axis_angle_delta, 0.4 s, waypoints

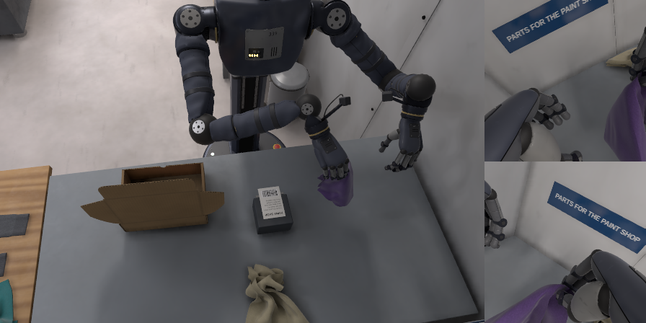R 552 163 294, 20 31 -93, 94 20 27, 0, tips 18 47 121, 18 60 127, 3 51 124, -12 47 122, -28 50 109. L 526 314 297, 3 -26 -97, -100 -1 -3, 47, tips 15 -16 124, 21 -78 125, 4 -78 125, -13 -78 121, -28 -80 109. Base. Camera 986 -212 1196, -49 9 -87, 14 99 3

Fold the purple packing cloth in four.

right position: 1.5 -0.2 2.7; rotation: -0.47 -0.22 0.85 6.0; thumb: 0.1 2.2 -1.2; index: 0.2 -2.5 -1.0; middle: 0.1 -0.5 -0.3; ring: 0.0 0.1 0.0; little: 0.0 0.0 0.0
left position: 0.3 1.2 1.6; rotation: -0.85 -0.15 0.50 5.9; gripper: 4.7; thumb: 0.0 0.1 0.0; index: 0.0 -0.1 0.0; middle: 0.0 -0.1 0.1; ring: 0.0 0.0 0.0; little: 0.0 0.0 0.0
base: 0.0 0.0 0.0
